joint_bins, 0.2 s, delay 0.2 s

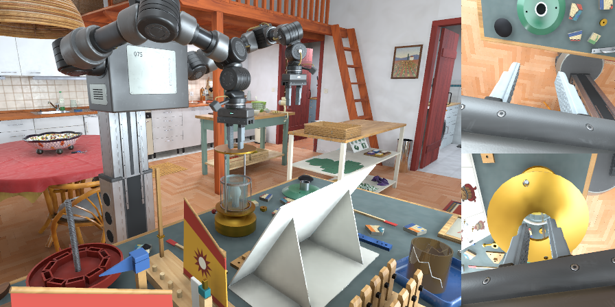R joints 105 -6 -112 84 -66 17 85, 511 46 291, 0 0 -100, -99 -11 0, 26. L joints 134 55 -132 102 -82 21 -63, 476 492 403, 0 0 -100, -22 -98 0, 52. Torso joints 900. Base. Camera 1078 -663 490, -62 75 -24, 77 64 0

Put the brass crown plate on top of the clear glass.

127 128 128 128 128 127 129 70 128 128 128 128 128 128 128 120 128 128 128 128
